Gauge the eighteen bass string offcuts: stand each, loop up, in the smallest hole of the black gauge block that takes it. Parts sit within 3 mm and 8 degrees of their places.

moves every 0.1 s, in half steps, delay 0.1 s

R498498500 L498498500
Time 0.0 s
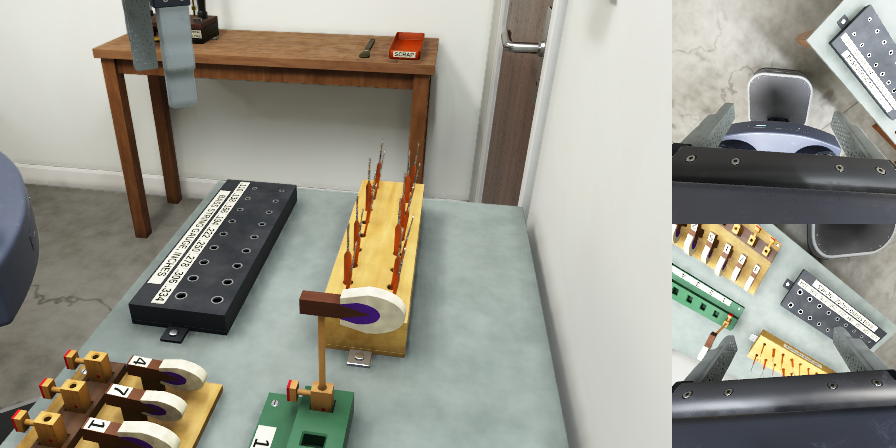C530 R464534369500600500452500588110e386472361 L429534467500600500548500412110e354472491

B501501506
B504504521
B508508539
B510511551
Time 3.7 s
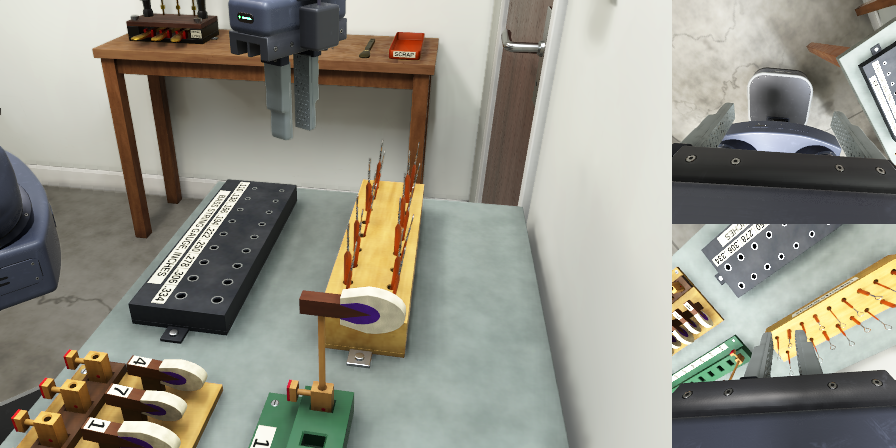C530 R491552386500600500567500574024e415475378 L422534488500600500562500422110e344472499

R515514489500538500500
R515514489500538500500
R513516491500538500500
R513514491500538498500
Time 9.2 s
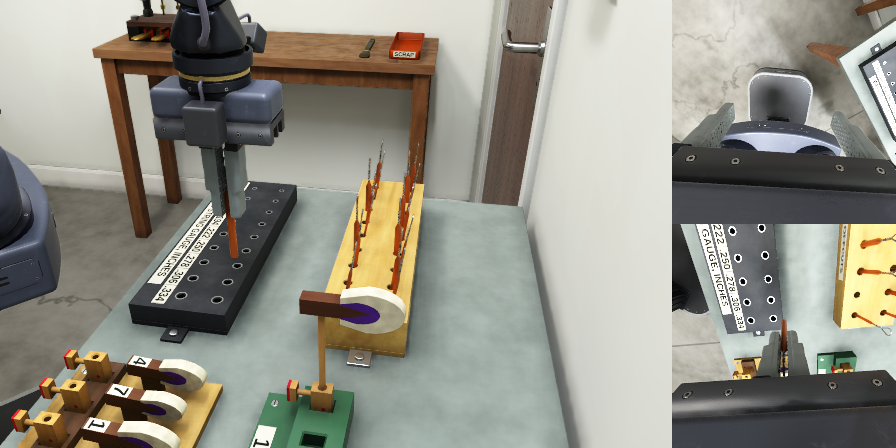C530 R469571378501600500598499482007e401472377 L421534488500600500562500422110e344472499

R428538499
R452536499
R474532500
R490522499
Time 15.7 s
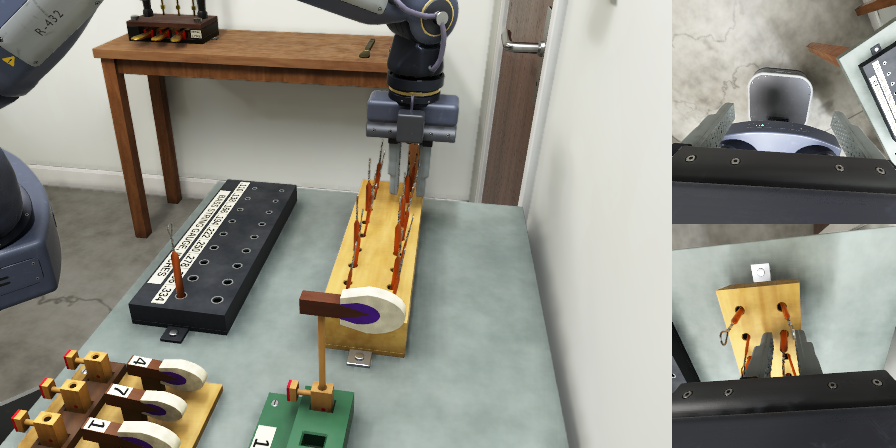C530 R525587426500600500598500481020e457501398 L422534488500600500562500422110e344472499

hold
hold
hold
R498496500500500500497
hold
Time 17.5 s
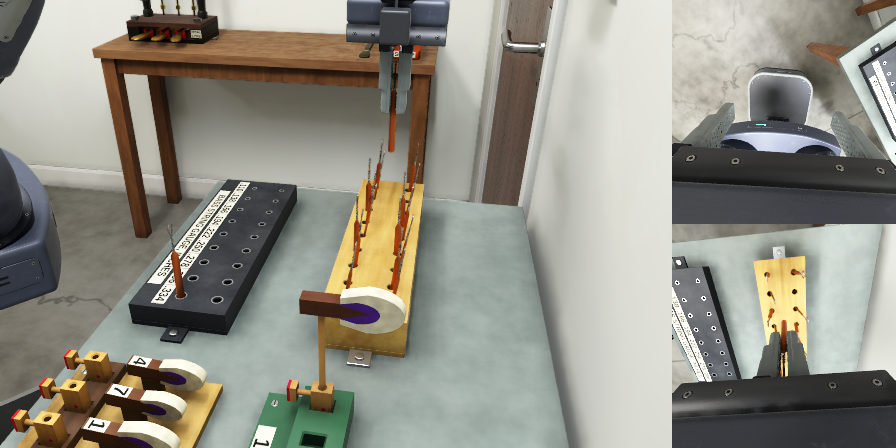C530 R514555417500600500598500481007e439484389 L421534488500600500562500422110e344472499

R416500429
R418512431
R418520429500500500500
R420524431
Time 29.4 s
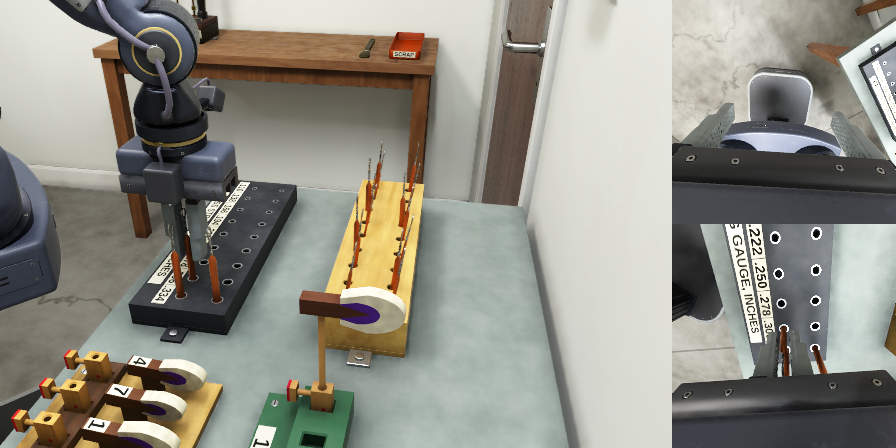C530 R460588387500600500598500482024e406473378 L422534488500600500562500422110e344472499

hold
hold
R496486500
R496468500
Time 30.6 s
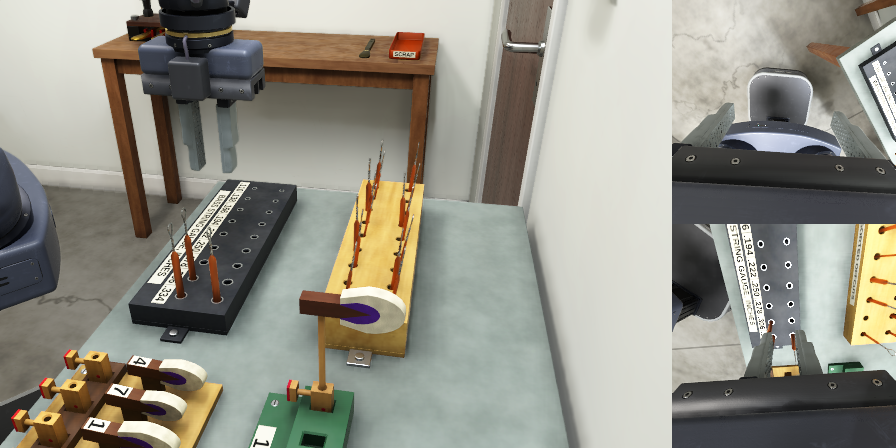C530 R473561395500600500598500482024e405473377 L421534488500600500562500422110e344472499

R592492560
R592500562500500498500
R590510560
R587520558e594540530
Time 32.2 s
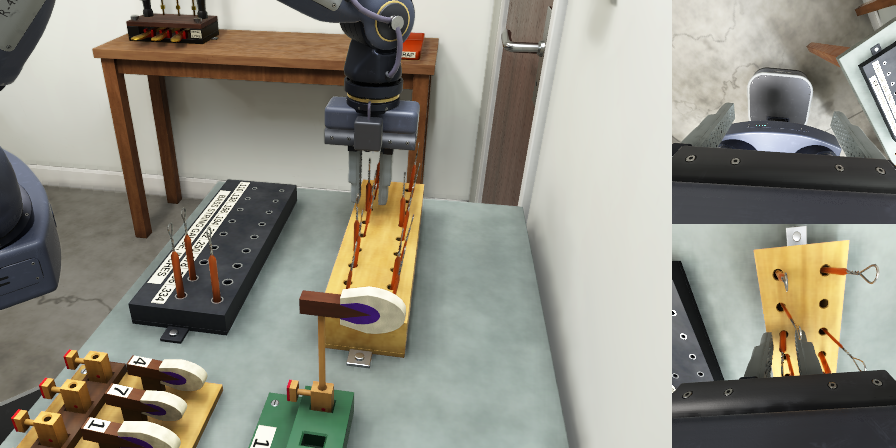C530 R512587420500600500598500482024e449492390 L422534488500600500562500422110e344472499

R498498500500500500482
hold
hold
R496496500
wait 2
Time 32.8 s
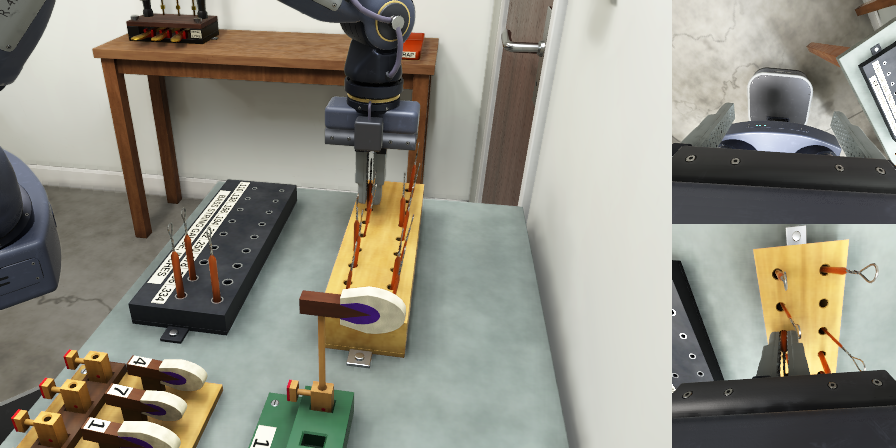C530 R512587420500600500598500482007e449492390 L422534488500600500562500422110e344472499

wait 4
R498486500
R498472500
R498448502
R496430502
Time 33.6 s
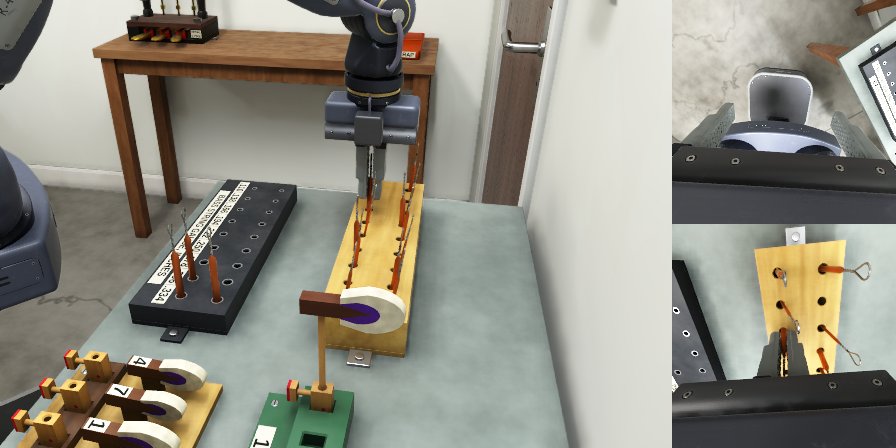C530 R512584420500600500598500482006e447490390 L422534488500600500562500422110e344472499

R494418498
R487422489
R468436474
R449454459
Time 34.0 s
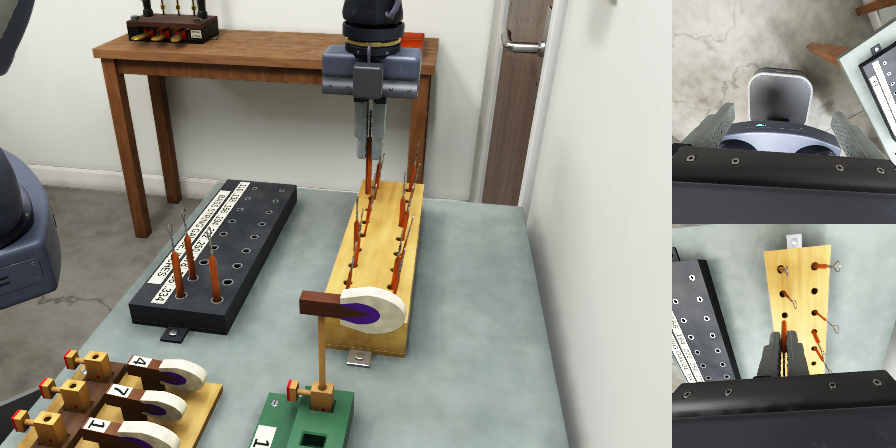C530 R510568418500600500598500482006e439485388 L422534488500600500562500422110e344472499

R433476444
R424494437
R420508435
R418518433
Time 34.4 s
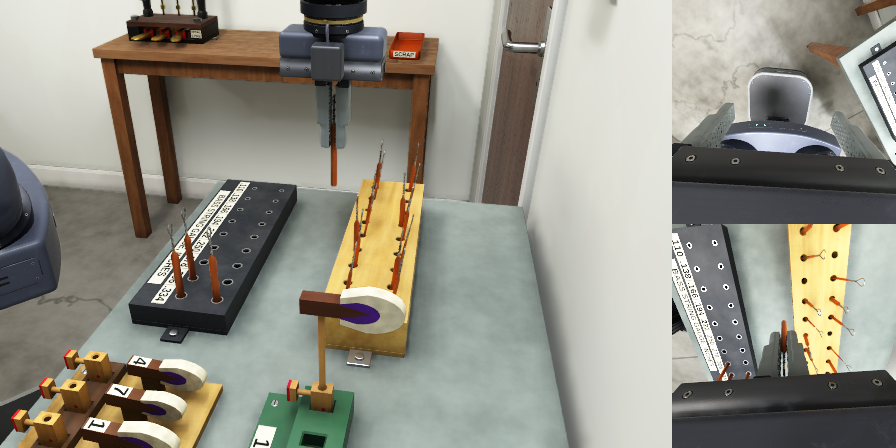C530 R496564406500600500598500482006e424477381 L422534488500600500562500422110e344472499

R420526435
R422530437
R428534439
R437536448
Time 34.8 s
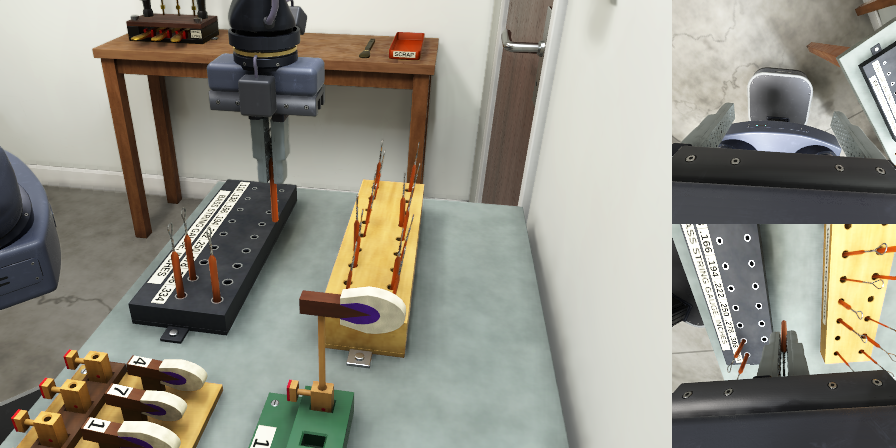C530 R479570393500600501598500482006e411473378 L421534488500600500562500422110e344472499

R451538459
R466536474
R481530487
R492520495
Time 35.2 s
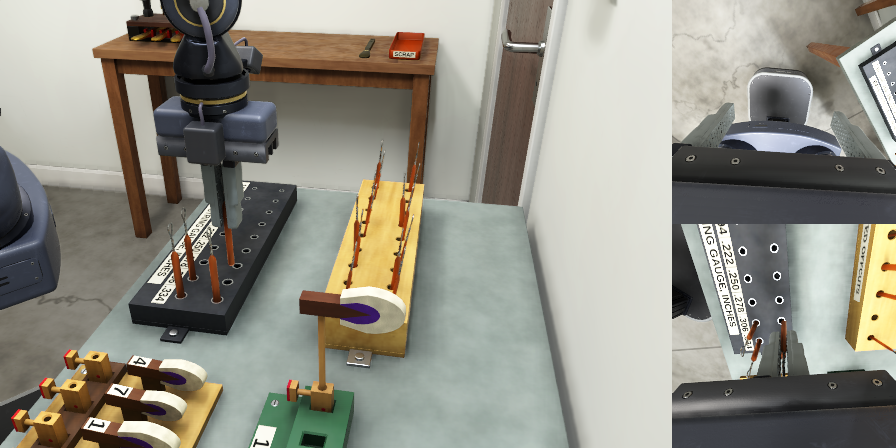C530 R470579385500600500598500482006e408473378 L422534488500600500562500422110e344472499

hold
R498502500
hold
R498498500
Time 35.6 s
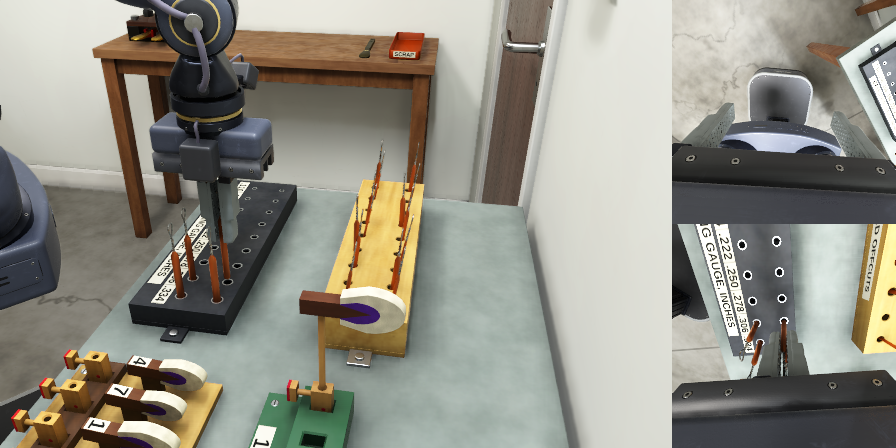C530 R470581385500600500598500482006e409473378 L422534488500600500562500422110e344472499

hold
R498500500
R498502500
R496506500
R496508500
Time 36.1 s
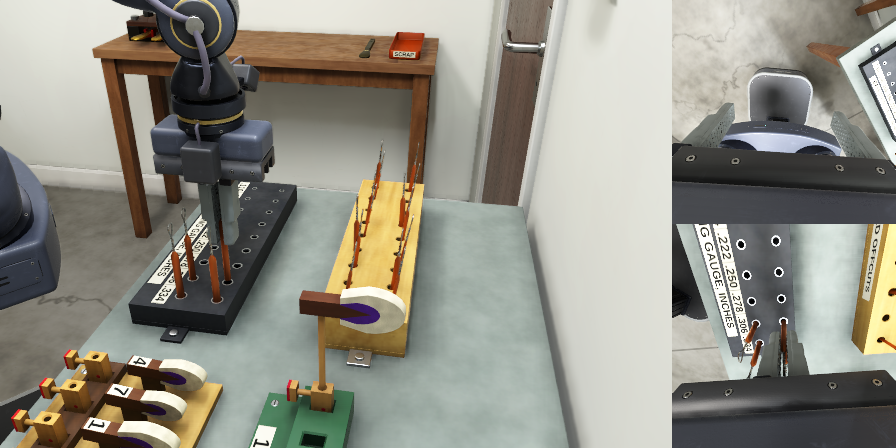C530 R470582385500600500598500482006e410473378 L422534488500600500562500422110e344472499

R498512500
R498514500
R498516500
R498516500
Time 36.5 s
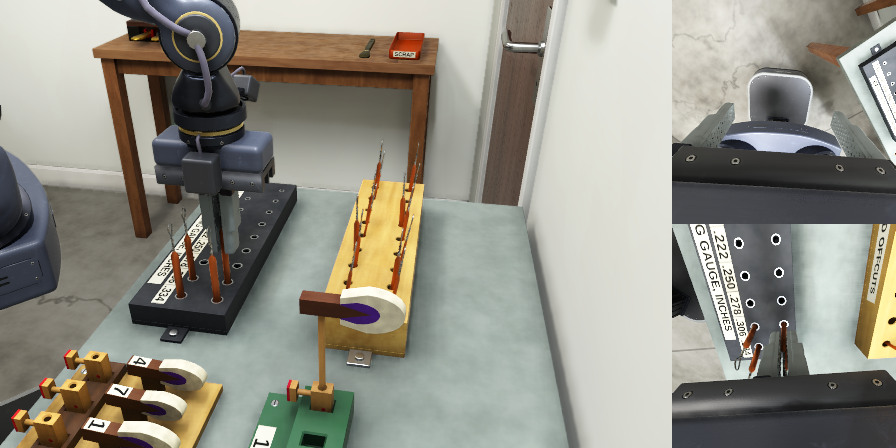C530 R470585385500600500598500482006e412474378 L422534488500600500562500422110e344472499

R498514500
R498510500
hold
hold
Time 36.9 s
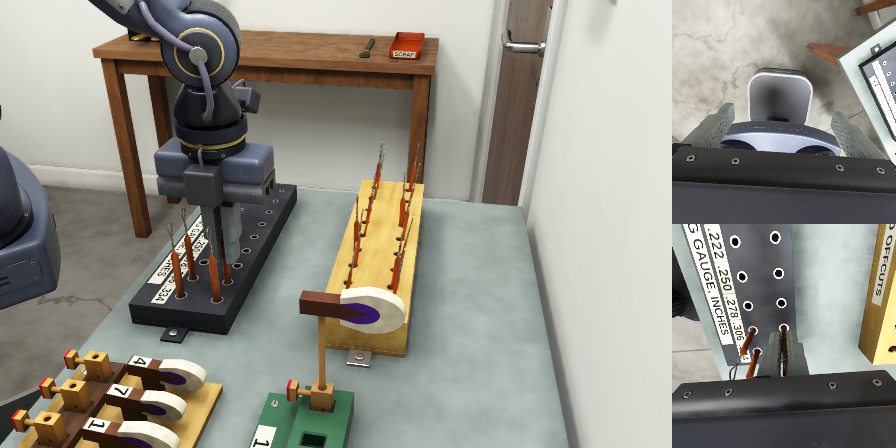C530 R470587385500600500598500482006e414474378 L422534488500600500562500422110e344472499

hold
R498498500500500498518
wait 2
R498498500500500500500
hold
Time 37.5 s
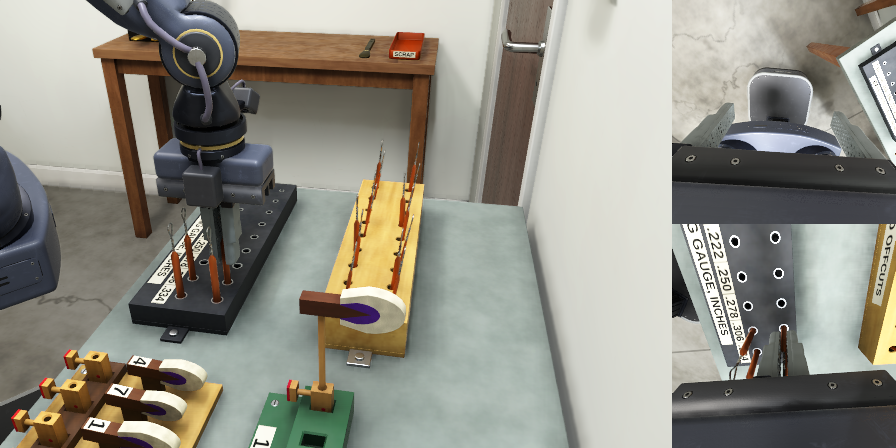C530 R470587385500600500598500482009e414474378 L422534488500600500562500422110e344472499

hold
hold
hold
hold
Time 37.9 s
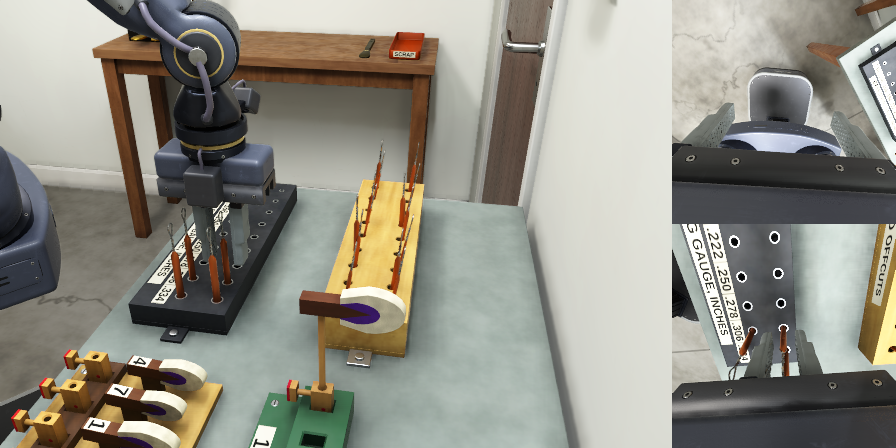C530 R470587385500600500598500482024e414474378 L422534488500600500562500422110e344472499

hold
R498486500
R498468500
R496440500
R498418502
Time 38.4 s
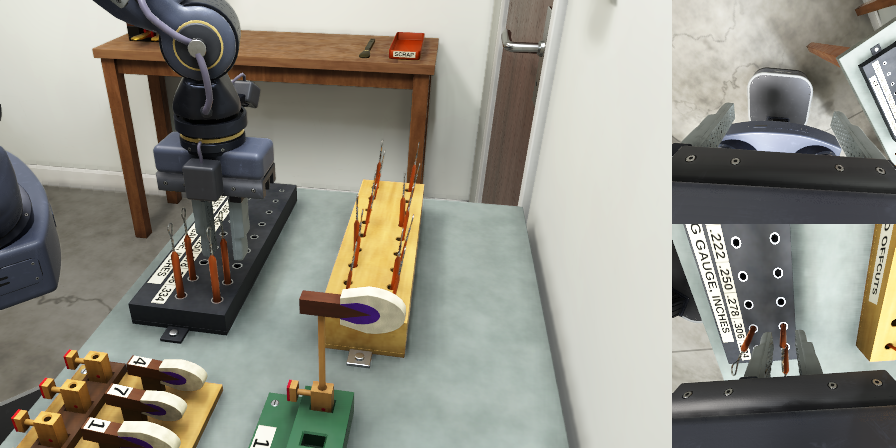C530 R470583385500600500598500482024e409473378 L422534488500600500562500422110e344472499

R512406505
R531408510
R559424518
R583444523
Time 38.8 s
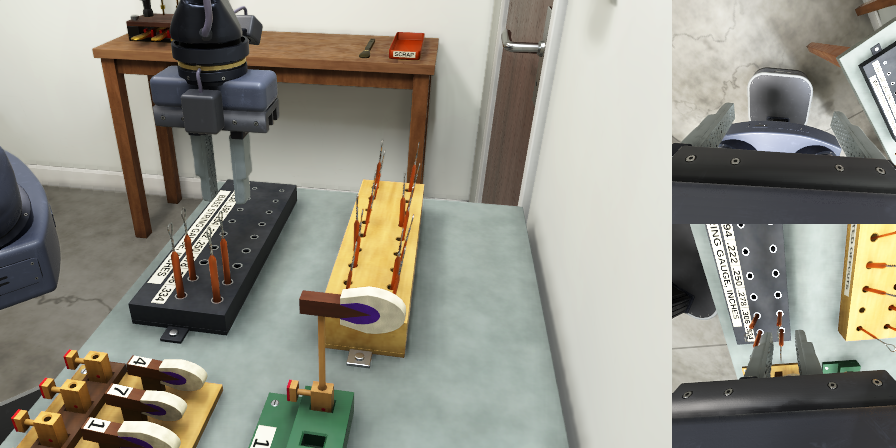C530 R475564386500600500598500482024e406472377 L421534488500600500562500422110e344472499

R596474528
R600500530e596530510
R594532530e598538510
R581556523e591540512
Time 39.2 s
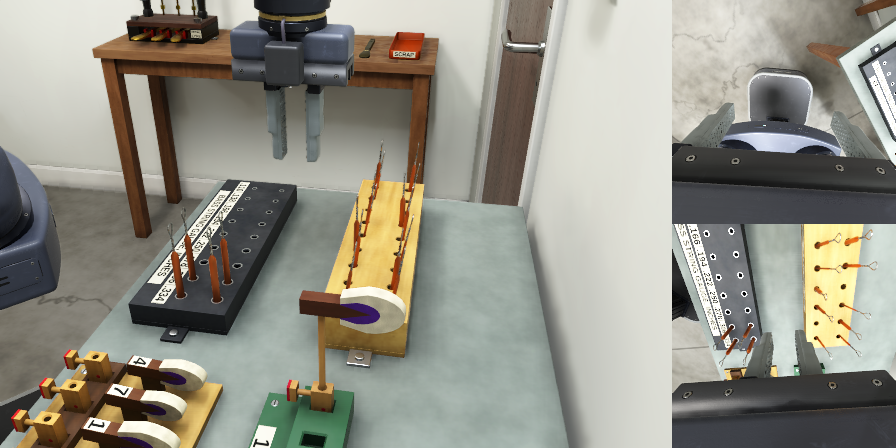C530 R496560392500600500598500482024e425478380 L422534488500600500562500422110e344472499

R557578518e577538511
R532590508
R512588503
R502572500
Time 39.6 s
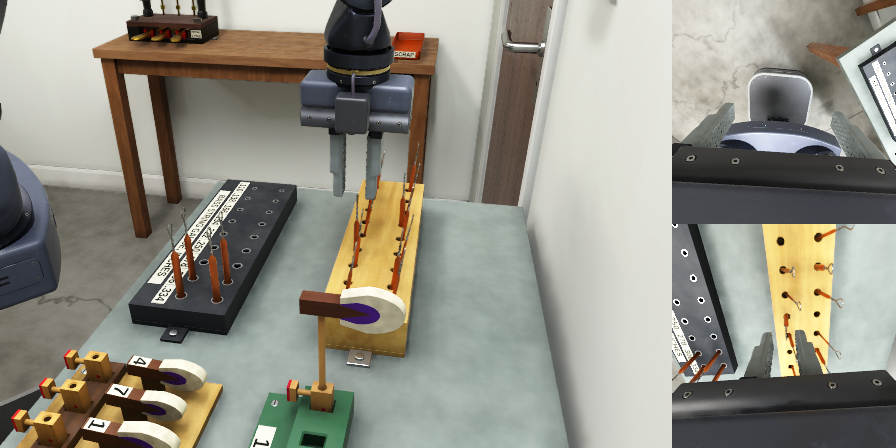C530 R507577395499600500598501482024e438486381 L422534488500600500562500422110e344472499

R498548500
R496528500
R496514500
hold
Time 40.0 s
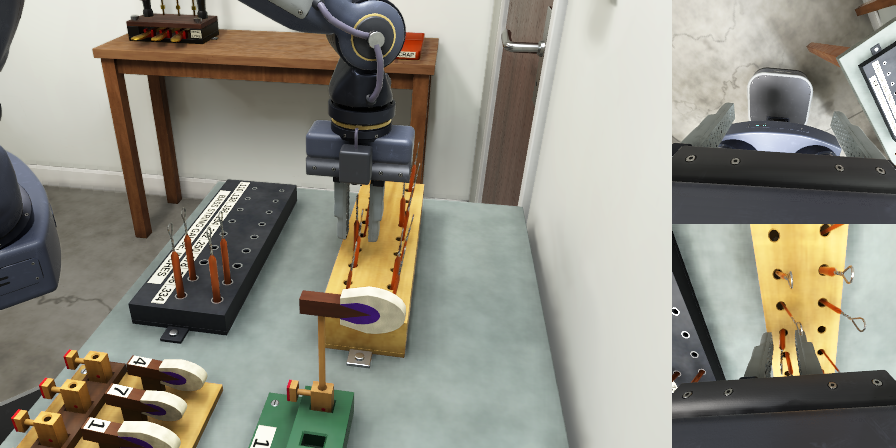C530 R507587395500600500598500482024e441488381 L422534488500600500562500422110e344472499

hold
R498496502500500500476
hold
hold
hold
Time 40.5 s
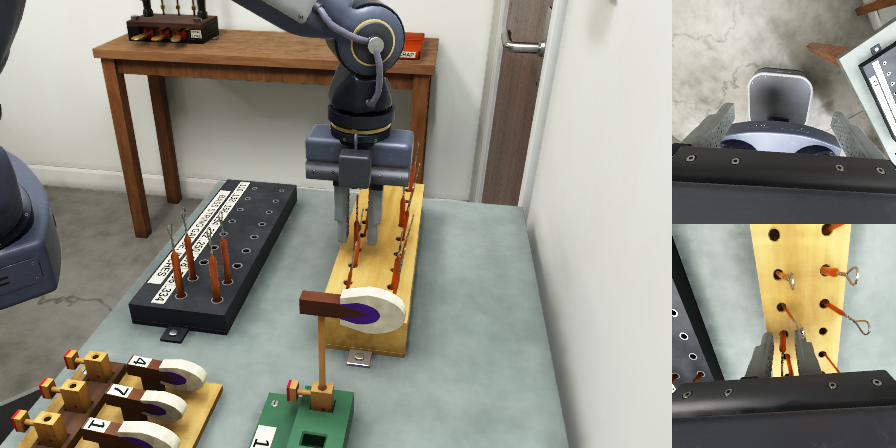C530 R507587395500600500598500482009e441488382 L422534488500600500562500422110e344472499

hold
hold
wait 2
R498486500
R498470500
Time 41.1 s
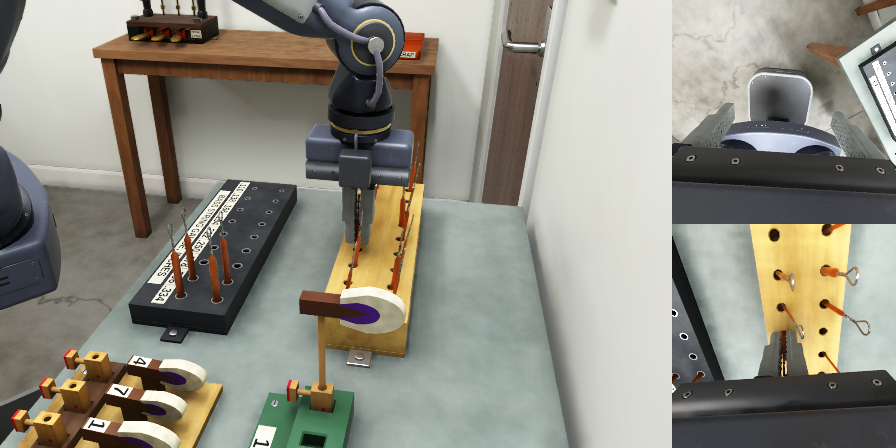C530 R507587395500600500598500482005e441487382 L422534488500600500562500422110e344472499

R498446500
R496430500
R492426499
R484432501
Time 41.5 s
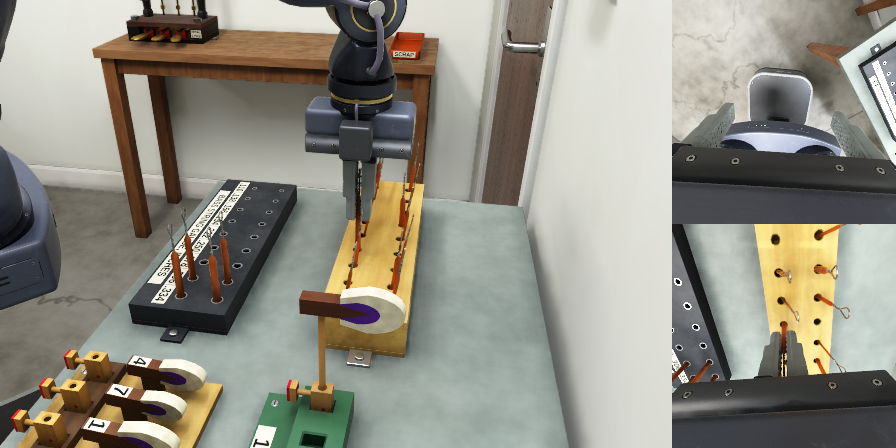C530 R507576395500600500598500482005e436484381 L422534488500600500562500422110e344472499

R458446499
R430466500
R408486500
R398502500
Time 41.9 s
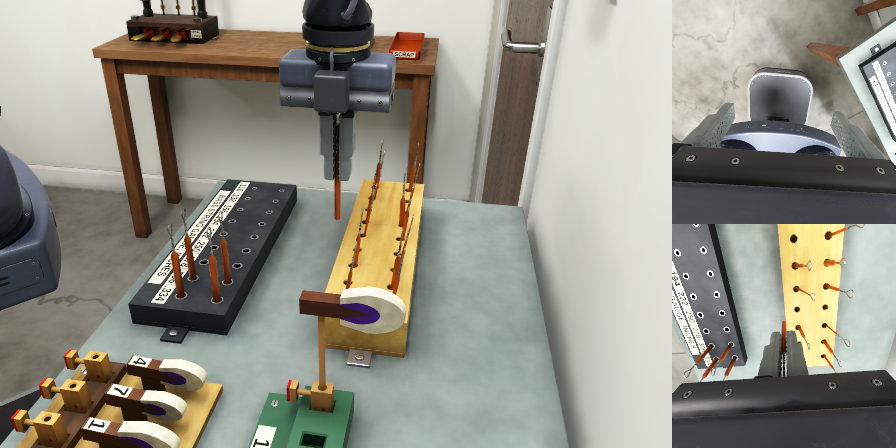C530 R497566395500600500598500482005e423477380 L422534488500600500562500422110e344472499

R394514499
R396524497
R400532498
R408536498
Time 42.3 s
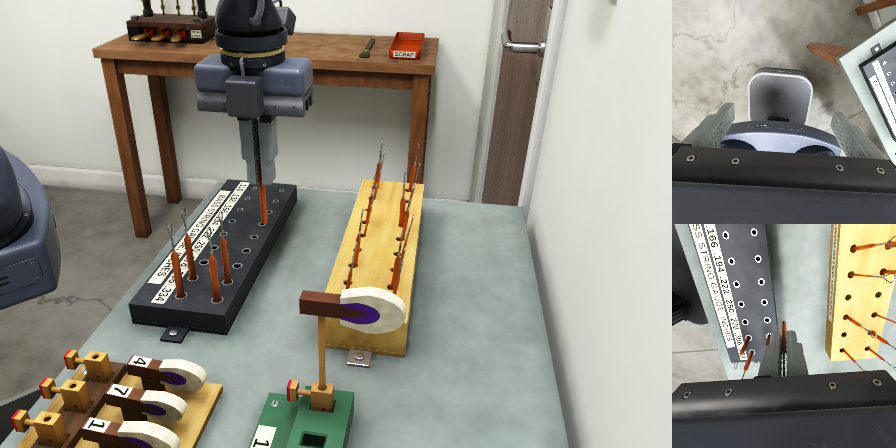C530 R475570395500600500598500482005e407473378 L422534488500600500562500422110e344472499

R430538500
R452538501
R474532500
R490520499
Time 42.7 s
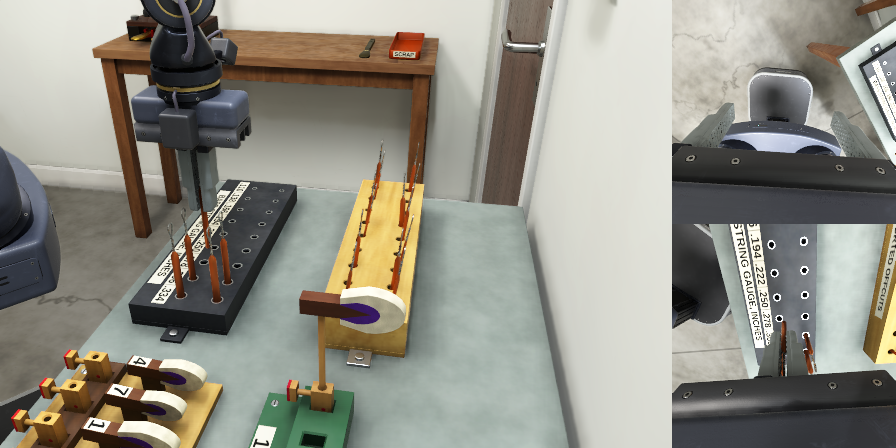C530 R462579395500600500598500482005e403472377 L422534488500600500562500422110e344472499

R496510500
hold
hold
hold
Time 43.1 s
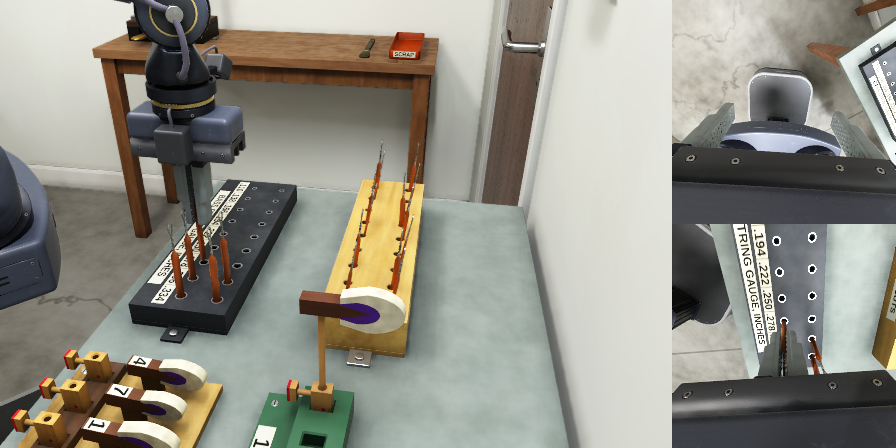C530 R461581395500600500598500482005e404472377 L422534488500600500562500422110e344472499

R498500500
R498502500
R498506500
R498510500
R498512500
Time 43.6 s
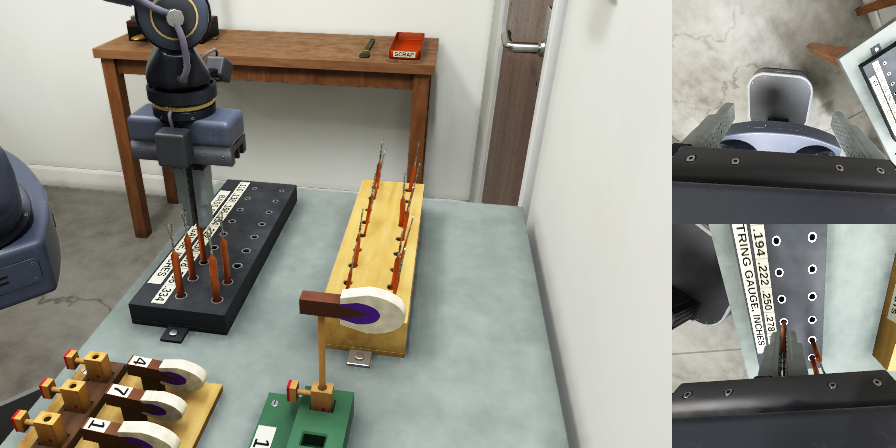C530 R461582395500600500598500482005e405472377 L422534488500600500562500422110e344472499

R498514500
R498516500
R498516500
R498514500
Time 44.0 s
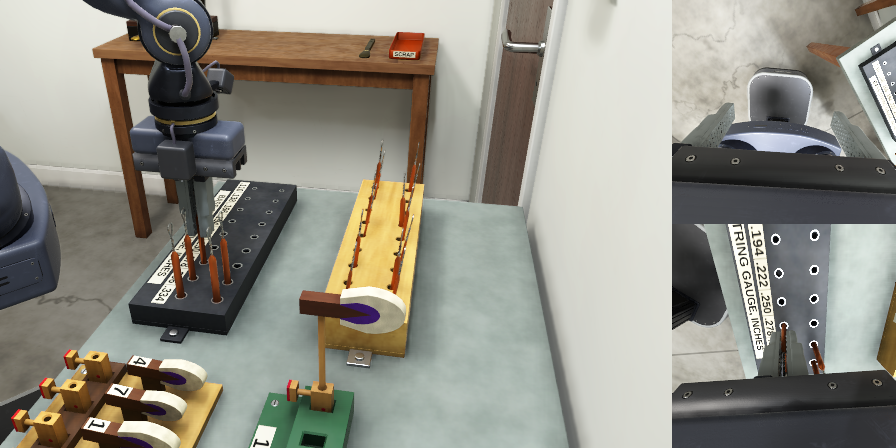C530 R461586395500600500598500482005e408473378 L422534488500600500562500422110e344472499

R498510500
R498504500
hold
hold
R498500500500500500519
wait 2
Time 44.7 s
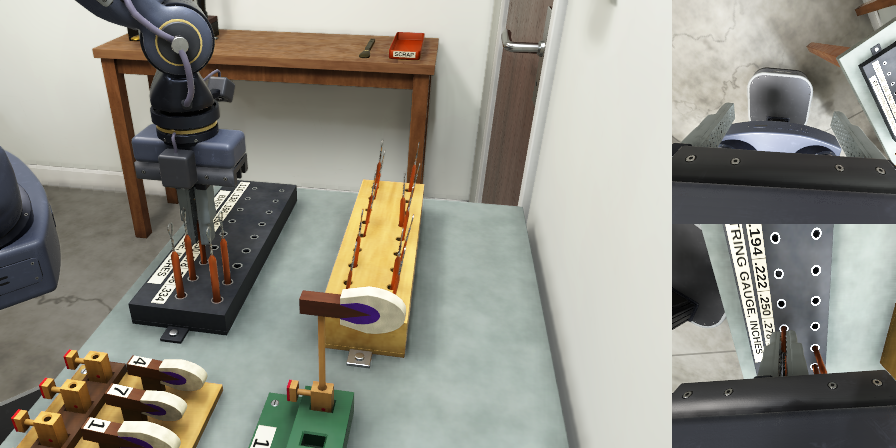C530 R461587395500600500598500482005e409473378 L421534488500600500562500422110e344472499

hold
hold
hold
hold
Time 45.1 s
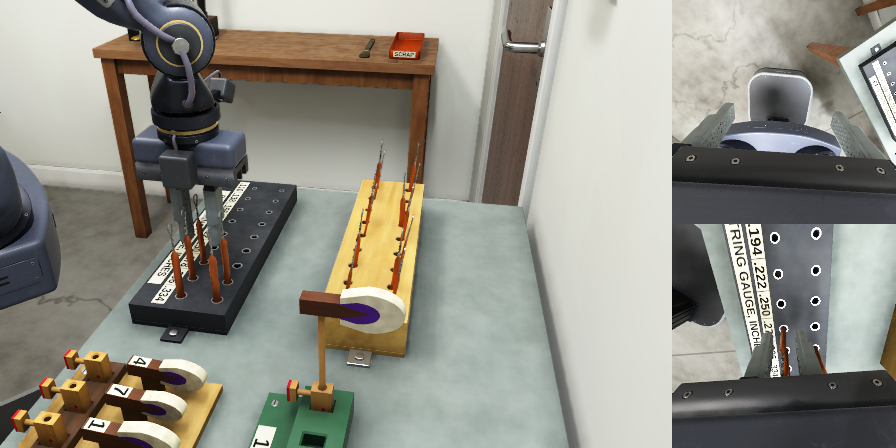C530 R461588395500600500598500482024e409473378 L422534488500600500562500422110e344472499

hold
R498486500
R498470500
R498444500
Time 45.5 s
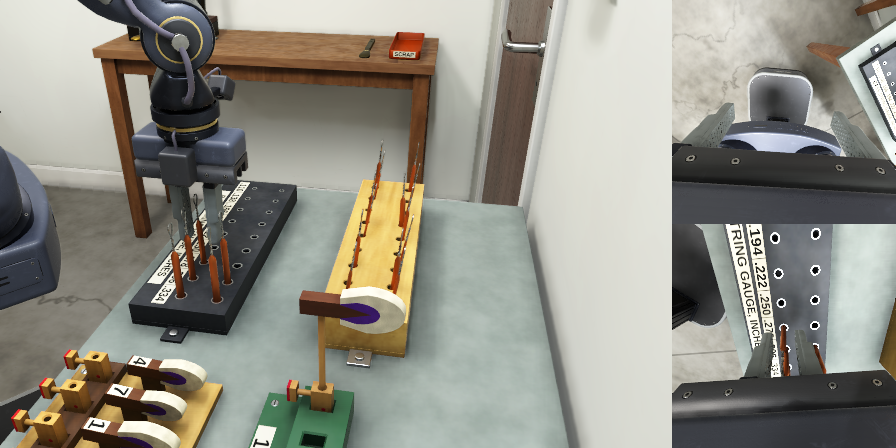C530 R461585395500600500598500482024e407473378 L422534488500600500562500422110e344472499

R498424500
R508412503
R522412507
R547422513
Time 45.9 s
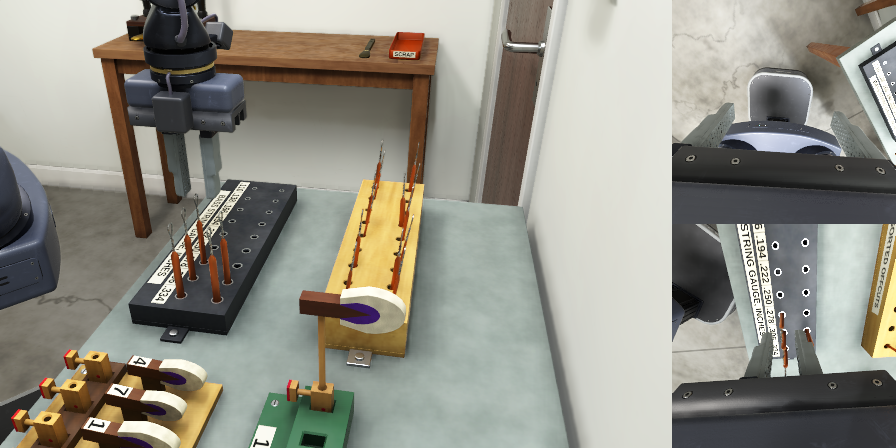C530 R464568396500600500598500482024e398472376 L421534488500600500562500422110e344472499

R571434519
R589452522
R597468524
R601482526
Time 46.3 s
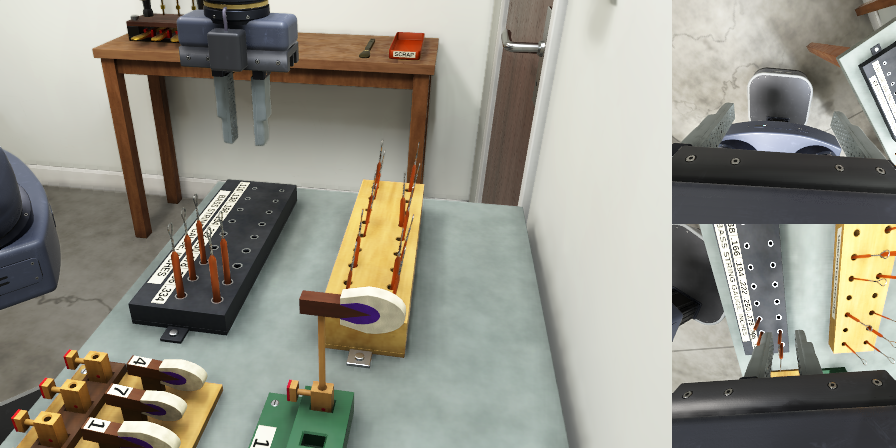C530 R482557400499600500598501482024e411473378 L422534488500600500562500422110e344472499

R601492526
R599502524e593534518
R601510524e595542518
R599524524e593550524
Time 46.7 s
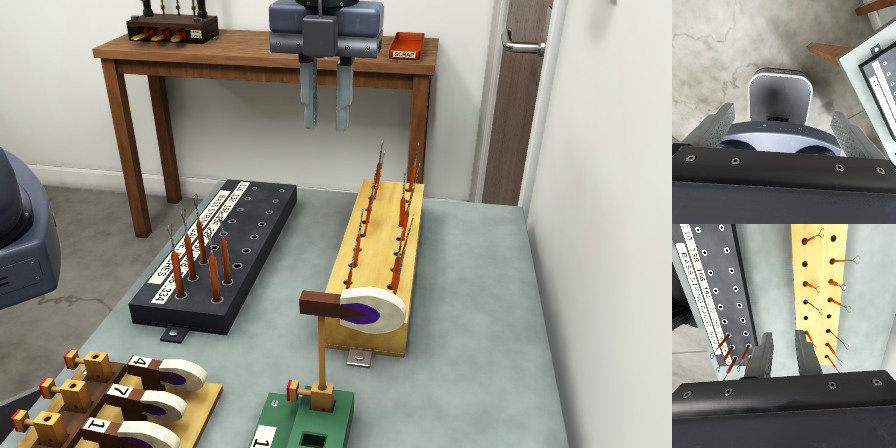C530 R504557405499600500598501482024e431480382 L422534488500600500562500422110e344472499

R593536524e586554528
R573552519
R555564514
R528576508
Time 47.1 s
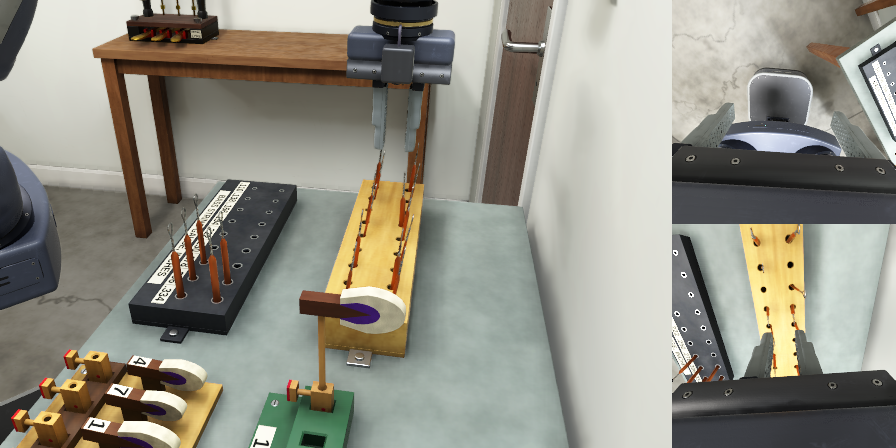C530 R520568409499600500598501482024e447492387 L422534488500600500562500422110e344472499

R508580503
R498572500
R498560500500500498500
R498544502
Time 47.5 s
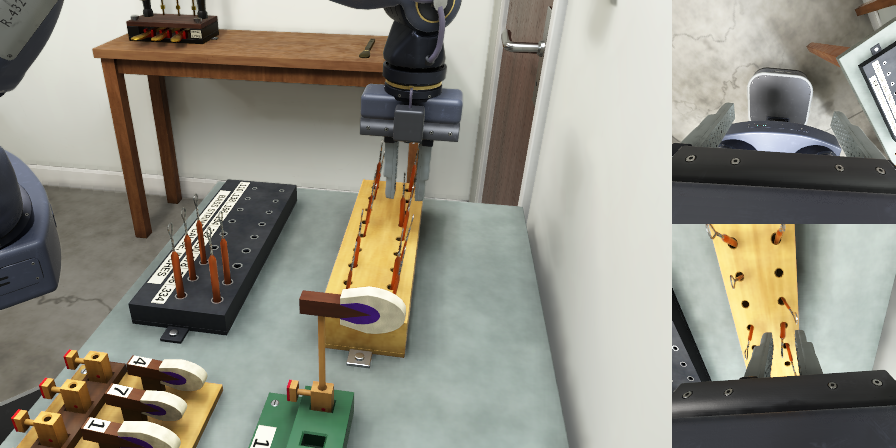C530 R522584409499600500598501482024e452496388 L422534488500600500562500422110e344472499

R498526500
R496510500
hold
hold
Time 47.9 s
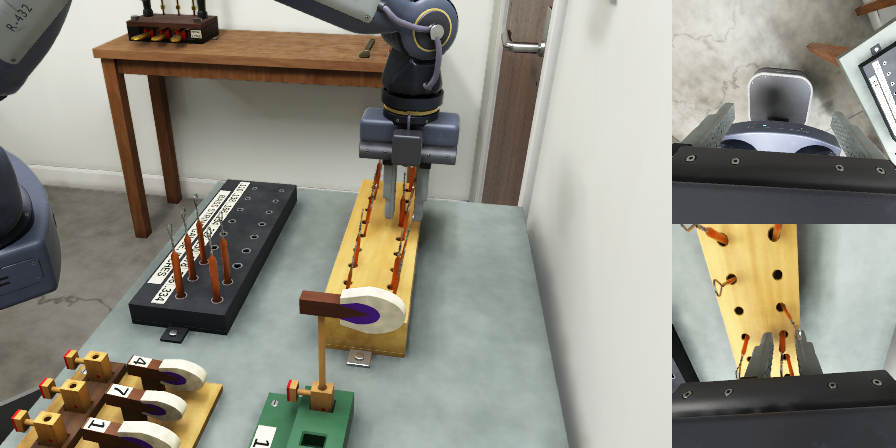C530 R522588409500600500598500482024e453497388 L422534488500600500562500422110e344472499

hold
R498498500500500500476
hold
hold
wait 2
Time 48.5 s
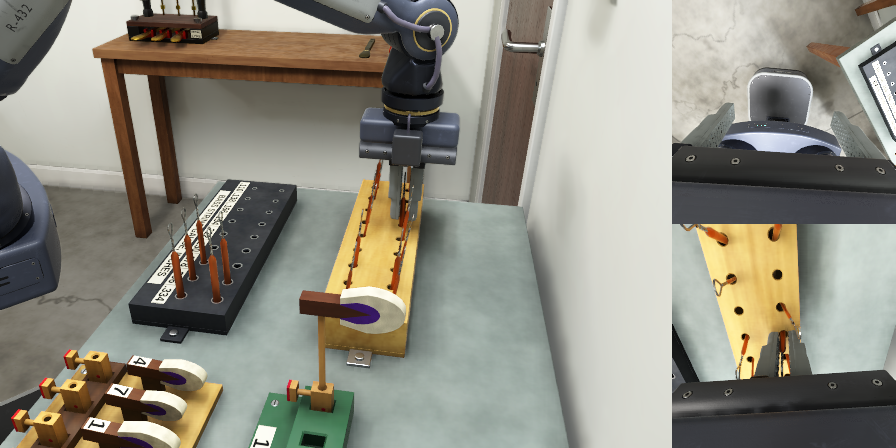C530 R522588409500600500598500482006e453497388 L422534488500600500562500422110e344472499

hold
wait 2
R498482502
R498464500
R498438500
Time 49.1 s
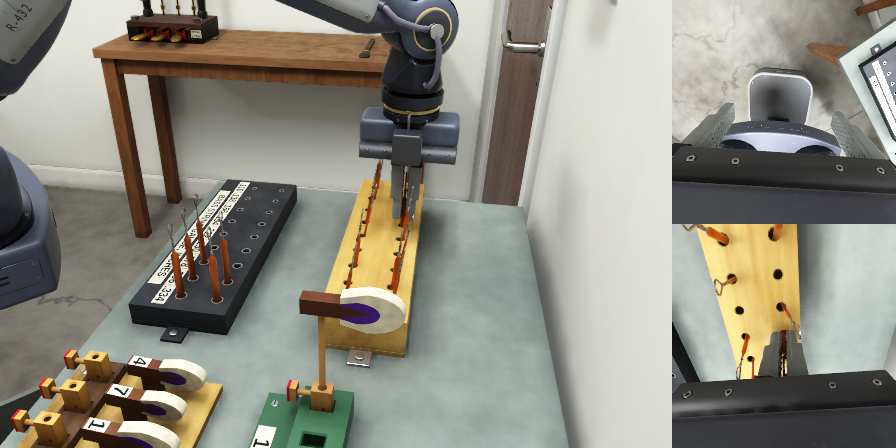C530 R522585409500600500598500482005e452496388 L422534488500600500562500422110e344472499

R496416500
R494398500e476478494
R490392497e476478494
R474406492e466472492
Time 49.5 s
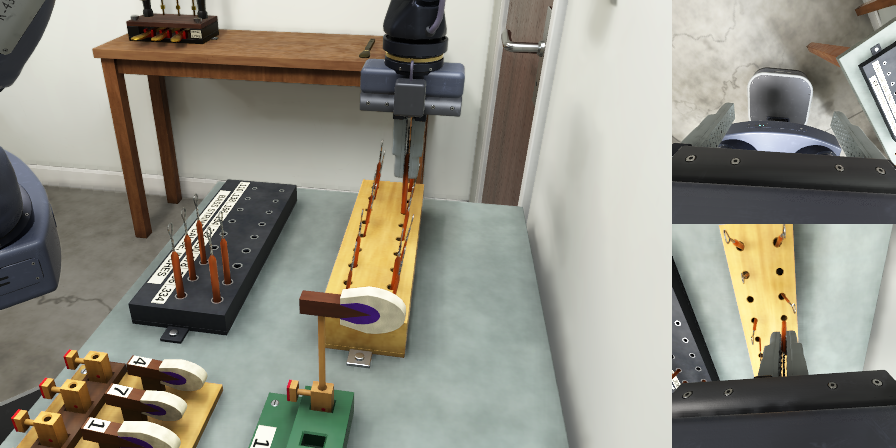C530 R522567409500600501598500482005e447491387 L422534488500600500562500422110e344472499

R455426487
R427460477
R406486470
R398514465
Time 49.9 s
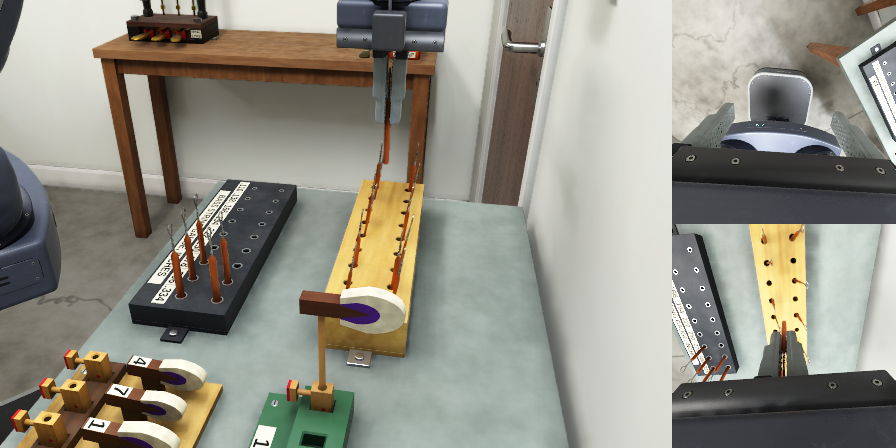C530 R510555406500600500598500482005e433482383 L422534488500600500562500422110e344472499

R398532467
R400546468
R404552470
R408560470
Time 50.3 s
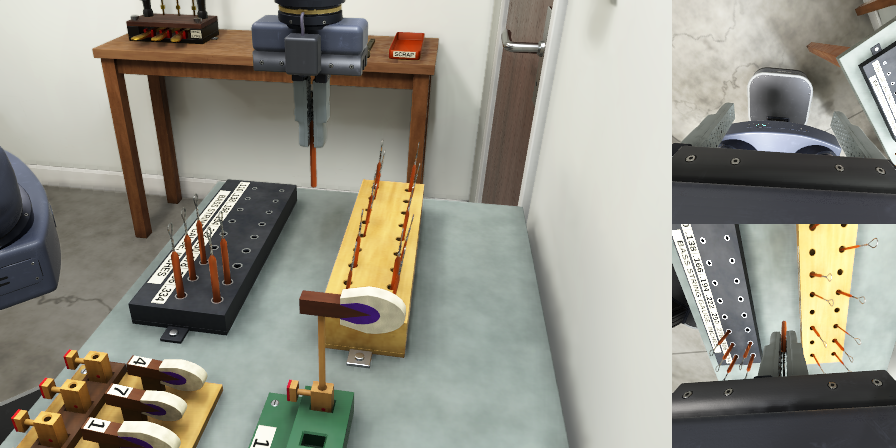C530 R489563399500600500598500482005e417475379 L422534488500600500562500422110e344472499

R418562473
R435558480
R453552485
R474540492
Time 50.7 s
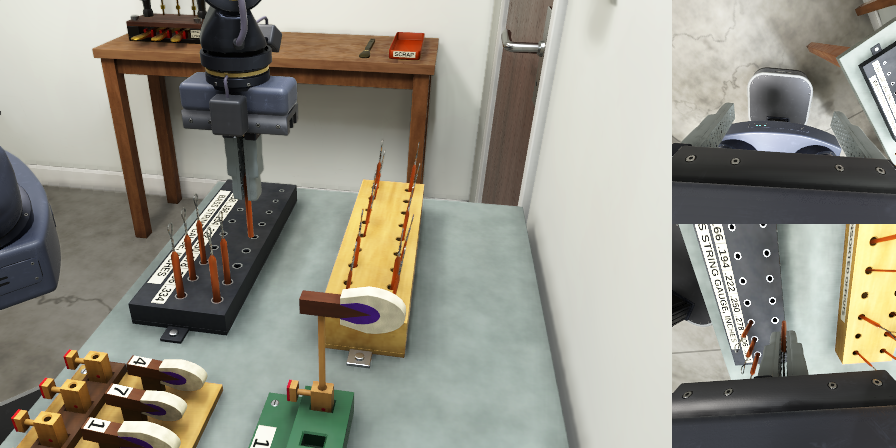C530 R473576394500600500598500482005e410473378 L421534488500600500562500422110e344472499

R488526497
hold
R498502500
R498498500
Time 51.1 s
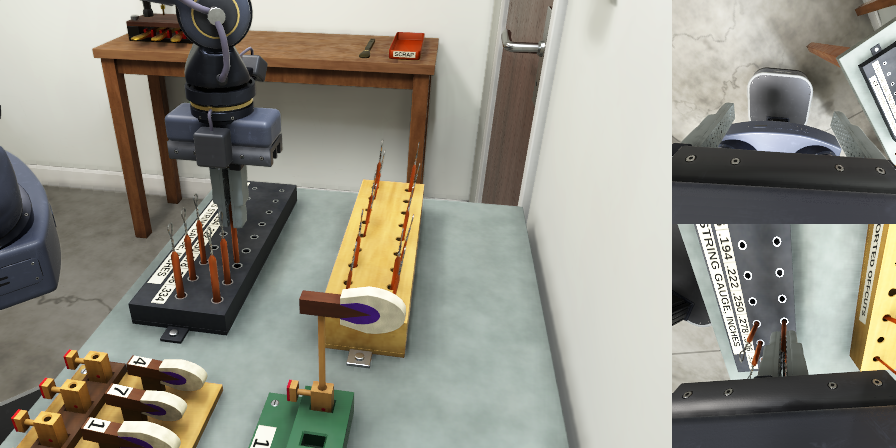C530 R471581393500600500598500482005e412474378 L422534488500600500562500422110e344472499

hold
hold
R498500500
R498502500
R498506500
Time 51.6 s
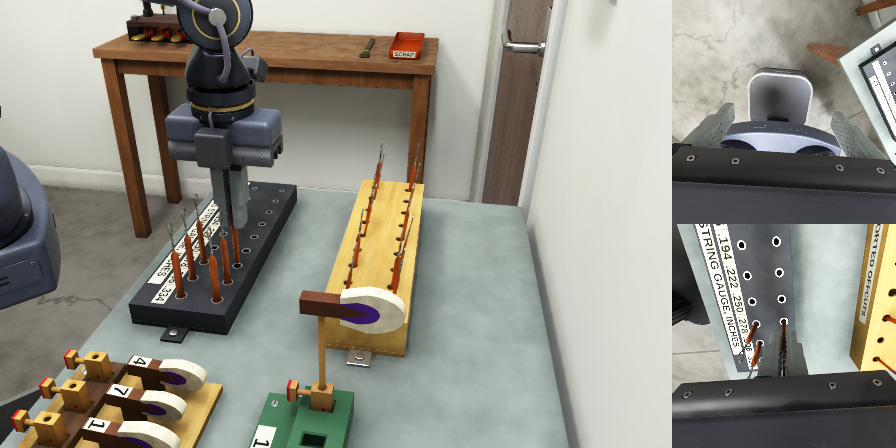C530 R472581393500600500598500482005e412474378 L422534488500600500562500422110e344472499

R496508500
R496512500
R498514500
R498516500
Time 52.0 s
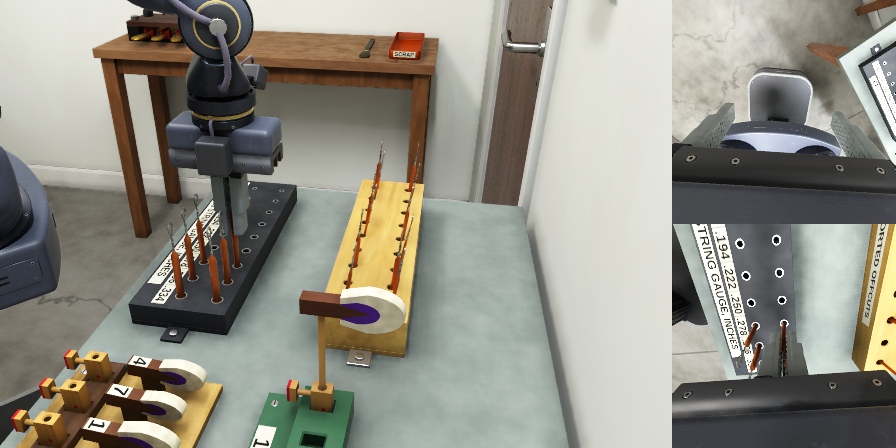C530 R471584393500600500598500482005e414474378 L422534488500600500562500422110e344472499

R498516500
R498514500
R498510500
hold
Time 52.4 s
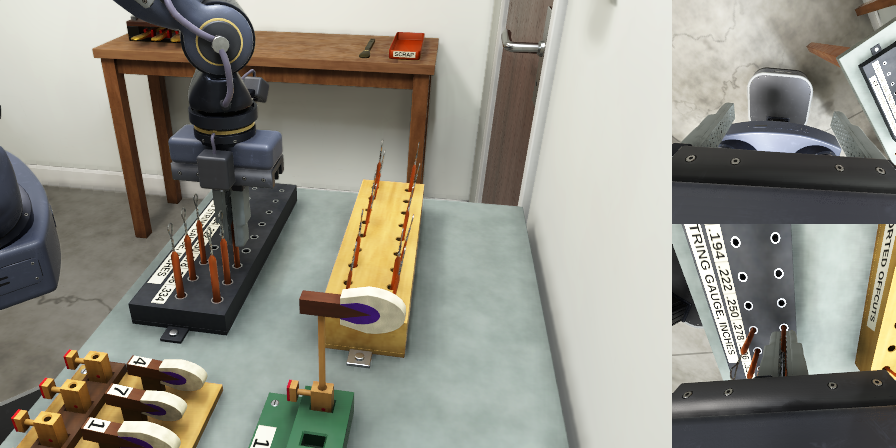C530 R471587393500600500598500482005e416475378 L422534488500600500562500422110e344472499

R498500500
hold
hold
R498500500500500498519
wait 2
